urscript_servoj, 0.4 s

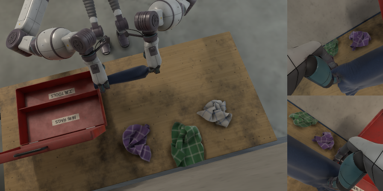R joints 118 34 -61 99 53 -96 56, 843 -101 1011, 0 -1 -100, 100 -5 0, 37, tips 20 23 153, 30 81 155, 6 81 155. L joints 109 33 -46 99 47 -102 46, 850 148 1025, 1 0 -100, -100 -4 -1, 0, tips 23 -45 154, 31 -65 155, 8 -63 155. Torso joints 286. Base. Camera 1278 7 2020, -29 6 -96, 30 95 -4
servoj([2.0538, 0.5991, -1.0705, 1.7310, 0.9322, -1.6791, 0.9733]) # right
rq_move(175) # right
set_thumb([0.020, 0.023, 0.153]) # right
set_index([0.030, 0.081, 0.155]) # right
set_middle([0.006, 0.081, 0.155]) # right
servoj([1.9035, 0.5766, -0.8115, 1.7293, 0.8131, -1.7749, 0.8045]) # left
rq_move(255) # left
set_thumb([0.023, -0.045, 0.154]) # left
set_index([0.031, -0.065, 0.155]) # left
set_middle([0.008, -0.063, 0.155]) # left
set_torso([0.286])
set_base([0.000, 0.000, 0.0000])

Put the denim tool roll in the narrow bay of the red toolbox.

servoj([2.0552, 0.5990, -1.0694, 1.7308, 0.9346, -1.6813, 0.9723]) # right
rq_move(207) # right
set_thumb([0.024, 0.060, 0.144]) # right
set_index([0.029, 0.058, 0.147]) # right
set_middle([0.007, 0.066, 0.149]) # right
servoj([1.9038, 0.5774, -0.8101, 1.7306, 0.8141, -1.7757, 0.8047]) # left
set_thumb([0.026, -0.080, 0.139]) # left
set_index([0.029, -0.044, 0.145]) # left
set_middle([0.007, -0.050, 0.148]) # left
set_base([0.000, -0.017, 0.0007])
